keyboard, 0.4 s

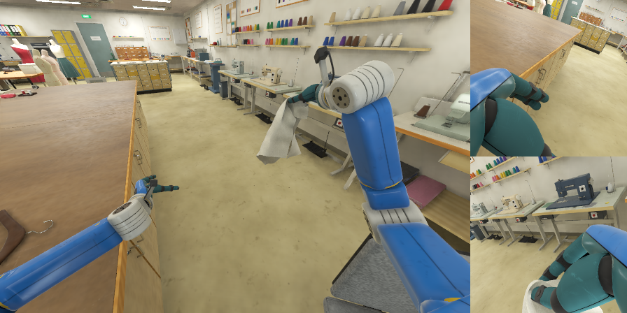R 186 150 509, -59 48 65, 74 0 67, 0, tips 17 41 124, 17 55 125, 6 45 63. L -271 433 423, 38 50 78, 90 0 -44, 96, tips 15 12 123, 21 -106 124, 4 -106 125. Base. Head 0 36. Camera 1403, 0 59 81, 100 0 0

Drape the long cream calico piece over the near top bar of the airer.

B 120 3 2.7
